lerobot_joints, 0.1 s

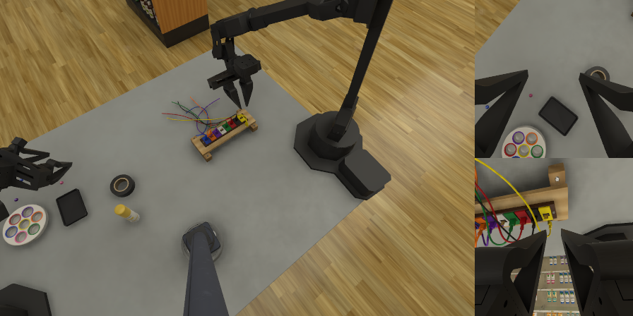R joints 29 10 111 17 89 -154, 268 -287 90, -56 2 -83, -3 -100 0, 19. L joints 40 -11 128 13 30 157, 336 207 128, 35 -44 -83, -80 -60 -2, 66. Camera -107 -33 647, 38 -24 -90, -53 -85 0
{"right_j1.pos": 29.1, "right_j2.pos": 9.8, "right_j3.pos": 111.0, "right_j4.pos": 16.6, "right_j5.pos": 89.0, "right_j6.pos": -154.0, "right_grip.pos": 28, "left_j1.pos": 40.2, "left_j2.pos": -10.9, "left_j3.pos": 128.0, "left_j4.pos": 12.8, "left_j5.pos": 29.9, "left_j6.pos": 157.1, "left_grip.pos": 100}

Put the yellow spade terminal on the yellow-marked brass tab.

{"right_j1.pos": 27.7, "right_j2.pos": 9.2, "right_j3.pos": 112.4, "right_j4.pos": 18.5, "right_j5.pos": 88.2, "right_j6.pos": -152.9, "right_grip.pos": 22, "left_j1.pos": 40.2, "left_j2.pos": -10.9, "left_j3.pos": 128.0, "left_j4.pos": 12.8, "left_j5.pos": 29.9, "left_j6.pos": 157.1, "left_grip.pos": 100}
